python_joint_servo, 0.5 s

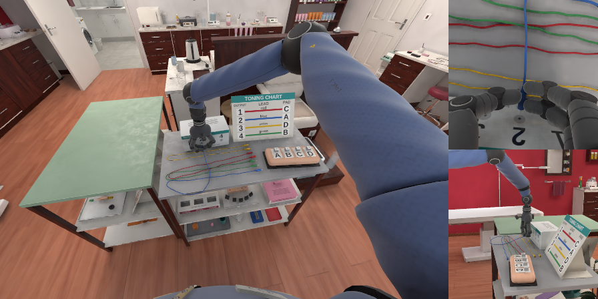R joints 100 2 -124 80 -58 16 63, 824 110 53, 0 0 -100, -27 96 0, 2, tips 0 -14 159, 15 10 160, -15 12 160. Torso joints 778. Base. Camera 140 -3 745, 70 -1 -72, -2 -100 0
arm.servo_j([1.753, 0.034, -2.163, 1.388, -1.018, 0.278, 1.107])
arm.gripper.move(0.002)
arm.move_thumb(0.000, -0.014, 0.159)
arm.move_index(0.015, 0.010, 0.160)
arm.move_middle(-0.015, 0.012, 0.160)
torso.move(0.778)
base.move(0.000, 0.000, 0.000)

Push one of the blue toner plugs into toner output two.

arm.servo_j([1.747, 0.022, -2.166, 1.344, -1.019, 0.297, 1.082])
arm.gripper.move(0.000)
arm.move_thumb(0.000, -0.004, 0.153)
arm.move_index(0.015, 0.002, 0.155)
arm.move_middle(-0.015, 0.003, 0.155)
